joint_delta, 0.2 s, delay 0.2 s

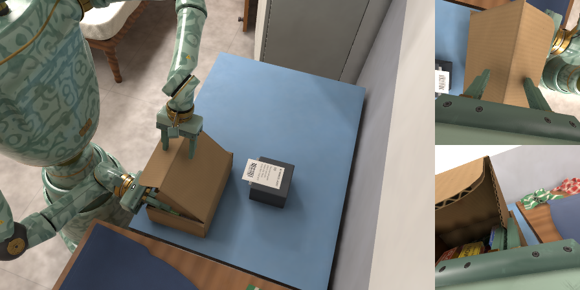R joints 28 29 -79 104 -36 -93 132, 466 -119 106, 100 -7 -2, -7 -100 -7, 3. L joints 106 18 -110 97 121 -69 3, 453 3 206, -1 -24 -97, -100 0 1, 66. Torso joints 350. Base. Camera 751 -496 1063, -20 53 -83, 94 35 0

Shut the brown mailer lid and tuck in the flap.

R499498500499498497499502 L487496496489482508494499 B500500500
